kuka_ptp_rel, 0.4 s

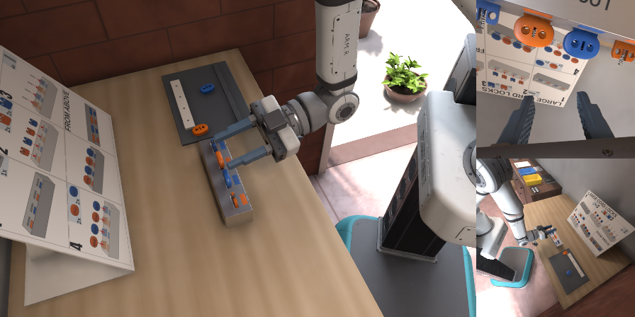R joints 105 48 138 128 86 -25, 114 -482 125, 61 -78 -14, 72 62 -33, 46. Torso joints 501. Base. Camera 542 -318 664, -60 -20 -78, -26 97 -5

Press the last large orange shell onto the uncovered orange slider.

PTP_REL {A1 2.66, A2 -5.52, A3 -8.08, A4 -13.15, A5 -14.23, A6 -18.67}
